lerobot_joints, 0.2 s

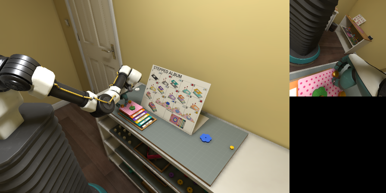R joints 24 33 75 68 -106 -93, 427 -368 887, 0 0 -100, -7 100 0, 26, tips 15 26 124, 24 67 126, 6 68 125, -10 40 66, -22 39 59. Torso joints 440. Base. Camera -468 -675 1558, 82 14 -56, 11 -99 -8
{"j1.pos": 23.9, "j2.pos": 32.8, "j3.pos": 74.8, "j4.pos": 67.9, "j5.pos": -105.8, "j6.pos": -93.2, "grip.pos": 27, "thumb_x.pos": 15.0, "thumb_y.pos": 26.4, "thumb_z.pos": 124.5, "index_x.pos": 23.7, "index_y.pos": 67.1, "index_z.pos": 125.6, "middle_x.pos": 6.0, "middle_y.pos": 67.6, "middle_z.pos": 125.4, "ring_x.pos": -10.2, "ring_y.pos": 40.5, "ring_z.pos": 66.2, "little_x.pos": -21.7, "little_y.pos": 38.8, "little_z.pos": 59.2, "t1.pos": 439.5, "forward.pos": 0.0, "left.pos": 0.0, "turn_left.pos": 0.0}

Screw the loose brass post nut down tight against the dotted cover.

{"j1.pos": 24.1, "j2.pos": 32.8, "j3.pos": 74.5, "j4.pos": 67.9, "j5.pos": -105.8, "j6.pos": -93.4, "grip.pos": 27, "thumb_x.pos": 15.0, "thumb_y.pos": 26.0, "thumb_z.pos": 124.5, "index_x.pos": 23.8, "index_y.pos": 67.3, "index_z.pos": 125.7, "middle_x.pos": 6.0, "middle_y.pos": 67.6, "middle_z.pos": 125.4, "ring_x.pos": -10.2, "ring_y.pos": 40.5, "ring_z.pos": 66.4, "little_x.pos": -21.4, "little_y.pos": 38.8, "little_z.pos": 59.2, "t1.pos": 439.5, "forward.pos": 0.0, "left.pos": 0.0, "turn_left.pos": 0.0}
